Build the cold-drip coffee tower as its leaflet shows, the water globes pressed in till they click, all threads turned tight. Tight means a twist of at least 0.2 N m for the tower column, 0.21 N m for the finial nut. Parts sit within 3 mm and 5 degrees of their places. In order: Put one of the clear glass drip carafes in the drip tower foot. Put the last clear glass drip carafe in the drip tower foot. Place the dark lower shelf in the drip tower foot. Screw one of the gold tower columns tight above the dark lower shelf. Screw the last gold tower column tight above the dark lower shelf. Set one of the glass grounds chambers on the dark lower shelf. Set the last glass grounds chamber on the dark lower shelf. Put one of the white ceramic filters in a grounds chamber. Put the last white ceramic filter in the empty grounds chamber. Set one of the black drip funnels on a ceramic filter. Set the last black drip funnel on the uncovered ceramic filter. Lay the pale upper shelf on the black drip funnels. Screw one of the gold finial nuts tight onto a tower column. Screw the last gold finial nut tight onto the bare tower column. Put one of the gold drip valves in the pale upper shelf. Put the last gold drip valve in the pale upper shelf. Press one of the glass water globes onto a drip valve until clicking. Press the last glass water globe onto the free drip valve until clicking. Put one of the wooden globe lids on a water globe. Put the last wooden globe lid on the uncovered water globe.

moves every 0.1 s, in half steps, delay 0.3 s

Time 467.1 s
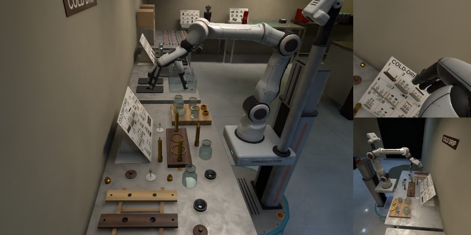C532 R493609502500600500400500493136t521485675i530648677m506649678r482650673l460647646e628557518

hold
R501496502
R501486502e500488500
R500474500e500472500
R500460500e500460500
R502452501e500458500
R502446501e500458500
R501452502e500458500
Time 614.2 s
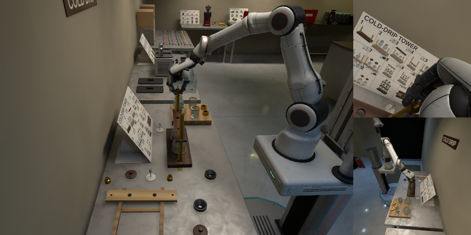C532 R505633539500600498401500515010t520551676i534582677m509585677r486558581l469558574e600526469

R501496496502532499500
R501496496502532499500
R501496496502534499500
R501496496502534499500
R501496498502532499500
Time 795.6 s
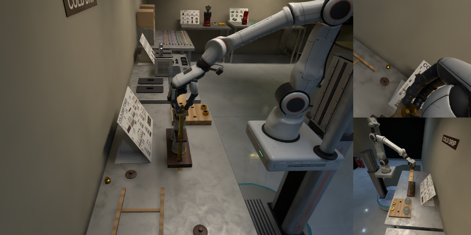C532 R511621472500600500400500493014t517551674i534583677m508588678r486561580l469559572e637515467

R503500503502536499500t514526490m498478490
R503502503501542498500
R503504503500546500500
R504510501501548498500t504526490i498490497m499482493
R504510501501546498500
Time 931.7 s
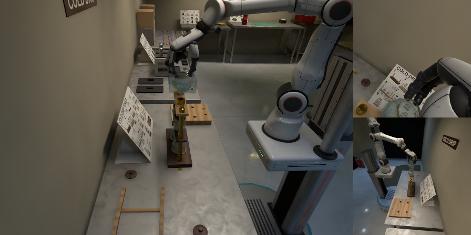C532 R509589491501600501400501493044t521532677i534597678m509598678r485560580l469560572e637516464

hold
hold
hold
R501500504
hold
R501500502
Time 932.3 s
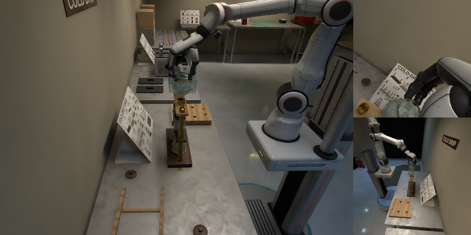C532 R509592491500600500400500493044t521532677i534597678m509598678r485560580l469560572e638516464

hold
hold
R499502498
R498508499
R498510499
R500510500
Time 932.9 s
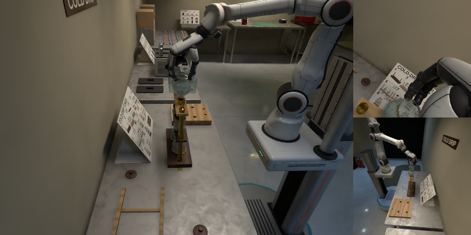C532 R509592492500600500400500493044t521532677i534597678m509598678r485560580l469560572e637516464

R502512501
R502516501
R500514500
R502510499
hold
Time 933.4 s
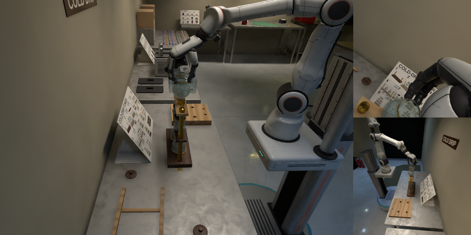C532 R508596492501600500400501493044t521532677i534597678m509598678r485560580l469560572e637515465

hold
R500500500
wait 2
R500508500
R500516500
R502520501
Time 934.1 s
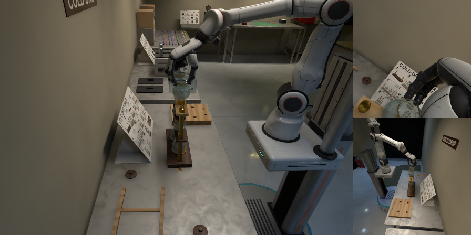C532 R508598492501600500400501493044t521532677i534597678m509598678r485560580l469560572e636515465

R502526501
R502528499
R500530500
hold
R502526499
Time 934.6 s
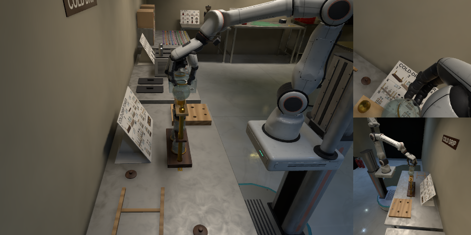C532 R508598492500600501400500494044t521532676i534597678m509598678r485560580l469560572e636515465

R502518499
R502508501
R502498501
R502490499
R500484500
R500480500
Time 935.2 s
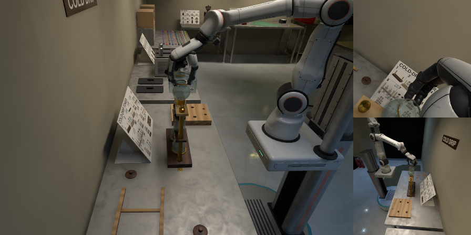C532 R508598492500600501400500494044t521532676i534597678m509598678r485560580l469560572e636515465

R501484502
R502488501
hold
R500494500
hold
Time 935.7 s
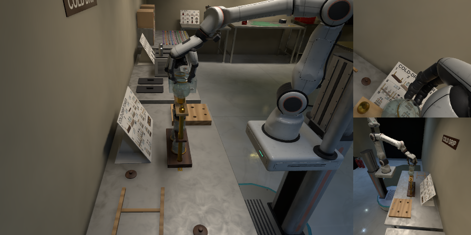C532 R508595492500600500400500493044t521532676i534597678m509598678r485560580l469560572e637516465

R500498500
hold
R502504499
R502508499
R502512499
R502510499
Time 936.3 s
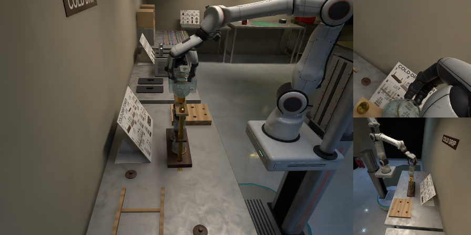C532 R508594492501600500400501493044t521532676i534597678m509598678r485560580l469560572e637515465

R502508499
R501504502
R501502502
hold
hold
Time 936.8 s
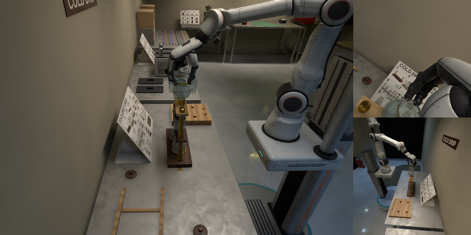C532 R508597491501600500400501493044t521532676i534597678m509598678r485560580l469560572e636515465

R502500499t501517497i499492498m500492498
Rt499500500i500499500m500499500
Rt500499500i500501500m500501500
Rt500499500i500502500m500502500
Rt500499500i500502500m500502500
Rt500498500i500503500m500503500
Rt501494500i500509500m500507500r500499502l501498504
Rt501495500i500507500r501495505l500498504
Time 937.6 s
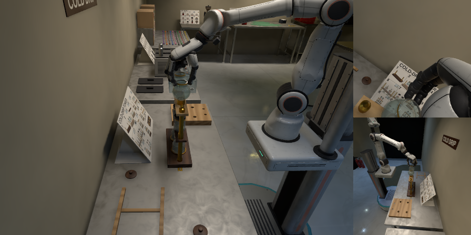C532 R508598491500600501400500493049t521529677i534599678m509600678r485560580l469560572e636515465

Rt501499500m500504500r500497509l501497508
R500500500r500499506l500499505
R500492500t500497500i500504500m500504500r500500505l500500505
R500476500r500500503l500500502
R503466495r500500503l501500502
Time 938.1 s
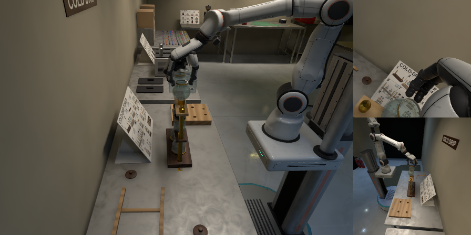C532 R508598491500600500400500493061t521525677i534607678m509607678r486556587l469557578e636515465

R505470482r500500503l501500502
R507482465t500507500i500493500m500493500r500500503l501499503
R511498449499502498500t500513500i500487500m500487500
R513516434i500487500m500487500
R515532419500504500500t500511500i500488500m500488500
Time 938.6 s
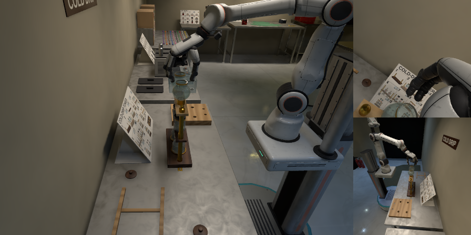C532 R509592489500600501400500494068t521522677i534611678m509611678r486557592l469557583e638516464

R517544410498506501500t500508500m500494500
R518550406498506501500t500502500m500496500
R518554408498506501500t500503500
R518556408498508501500t500502499i499498499m500497499
R519558410498508501500t500501500i500500499m500499500
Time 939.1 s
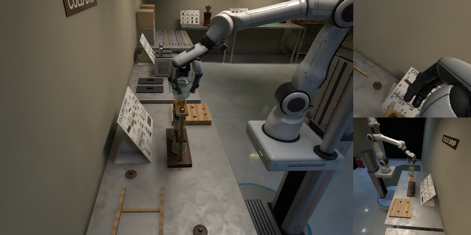C532 R513600469501600501400501498034t521538677i534593678m509594678r486557594l470556585e646517466

R517558410498508501500t500501500
R516562408498508501500i500501500m500501500
R517560410498508501500
R517562412496508501500
R517562412496508501500
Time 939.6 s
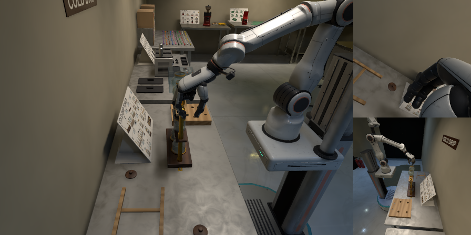C532 R517615444501600501400501505031t521540676i534592677m509592678r486557594l470556585e645517472

R518566414498508501500
R516568415498508499500
R514568417496508499500
R515568419496508501500
R515570421498508501500
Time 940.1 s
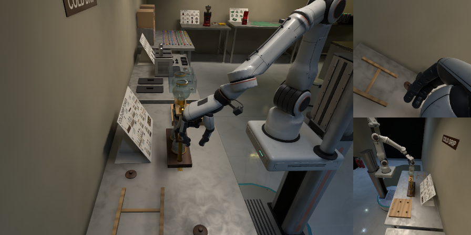C532 R522632420500600502401500512031t521540677i533592678m509593678r486557594l470556585e631515470

R516574423498508501500
R515578427498506499500
R513578434498506499500
R510578439498508501500
R510576447496508501500
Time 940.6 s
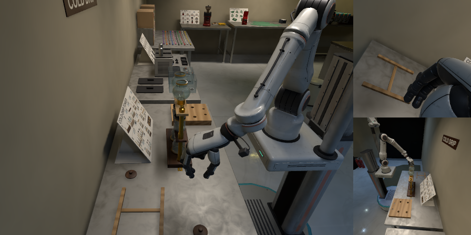C532 R526652398500600501402500520031t521540677i533592678m509593678r486557594l470556585e613517453

R510578454496506501500
R508576462498504501500
R507574471
R505572480498502501500
R503566487
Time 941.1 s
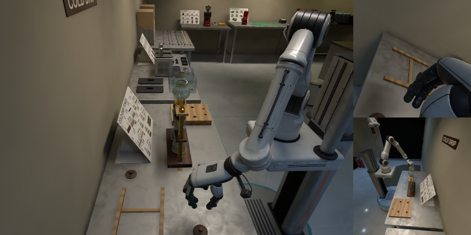C532 R529674383500600501404500526031t521540677i533592678m509593678r486557594l470556585e600527432

R502558493
R503538497
R502516501
hold
hold
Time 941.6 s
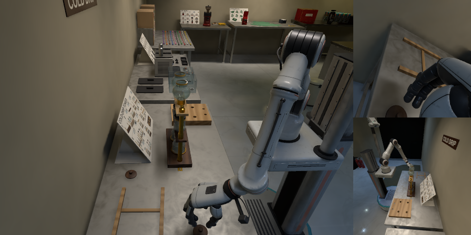C532 R530692378501600501404500528031t521540677i533592678m509593678r486557594l470556585e593539418

hold
hold
hold
R501496502
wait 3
R501514502
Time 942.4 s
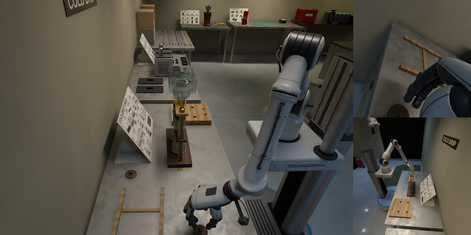C532 R530693378500600500404500527031t521540677i533592678m509593678r486557594l470556585e592540417

R501528502
R501532502
R502524499
R502516499
R501508502
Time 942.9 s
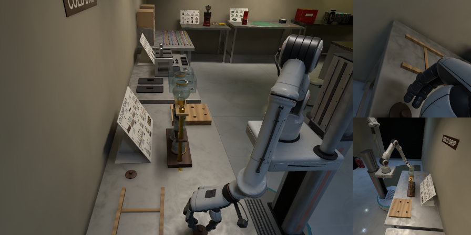C532 R530697378500600501404500528031t521540677i533592678m509593678r486557594l470556585e591542416

R501502502
hold
hold
hold
Rt500505500i500496500m500495500
hold
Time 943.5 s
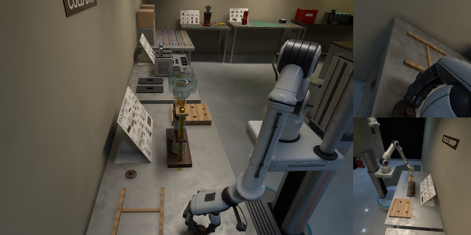C532 R530700378500600500404500527031t521540677i533592678m509593678r486557594l470556585e590545413

Rt500505500m500495500
Rt500504500i500496500m500495500
Rt500504500m500495500
Rt500504500i500496500m500495500
Rt500504500i500496500m500495500
Rt500504500i500496500m500495500
